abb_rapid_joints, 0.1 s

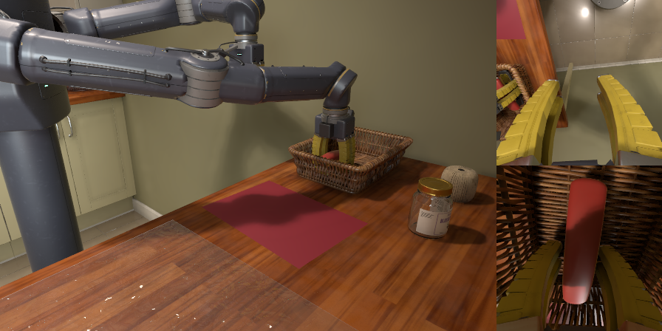R joints 78 5 -74 27 103 -99 14, 820 -144 20, 5 4 -100, 60 -80 0, 54. L joints 101 17 -98 89 -112 104 -104, 609 24 190, 0 0 -100, -61 79 0, 55. Camera 458 -991 397, 14 92 -38, 99 -15 -1
T_ROB_R: MoveAbsJ [78.2,5.0,-74.5,26.7,103.3,-98.7,13.8], vmax, fine, tool0;
T_ROB_R: g_MoveTo 53.6;
T_ROB_L: MoveAbsJ [100.5,17.1,-97.7,89.0,-112.2,103.6,-103.9], vmax, fine, tool0;
T_ROB_L: g_MoveTo 55.2;

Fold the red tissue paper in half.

T_ROB_R: MoveAbsJ [78.8,5.9,-74.1,28.9,103.9,-100.5,15.7], vmax, fine, tool0;
T_ROB_R: g_MoveTo 52.3;
T_ROB_L: MoveAbsJ [100.5,17.0,-97.7,89.0,-112.2,103.6,-103.9], vmax, fine, tool0;
T_ROB_L: g_MoveTo 53.9;
